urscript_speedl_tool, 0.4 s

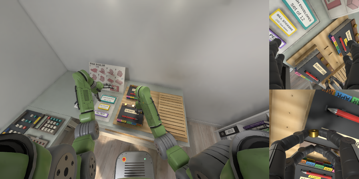R 53 698 341, 1 100 0, -99 1 -11, 14, tips 19 -15 146, 18 14 146, -18 7 143, -18 -6 143. L -246 602 456, 28 93 25, 71 -37 60, 126, tips 18 74 147, 18 -74 147, -18 -74 147, -18 74 147. Base. Camera 838, 0 77 63, 100 0 0

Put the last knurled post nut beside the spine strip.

speedl(in_tool([0.002, 0.049, 0.032, 0.08, -0.51, 0.72]), a=5) # right
rq_move(255) # right
set_thumb([0.000, 0.000, 0.000]) # right
set_index([0.000, 0.000, 0.000]) # right
set_middle([0.000, 0.000, 0.000]) # right
set_ring([0.000, 0.000, 0.000]) # right
speedl(in_tool([0.001, 0.000, 0.001, 0.00, 0.00, 0.00]), a=5) # left
rq_move(0) # left
set_thumb([0.000, 0.000, 0.000]) # left
set_index([0.000, 0.000, 0.000]) # left
set_middle([0.000, 0.000, 0.000]) # left
set_ring([0.000, 0.000, 0.000]) # left
set_base([0.000, 0.000, 0.000])
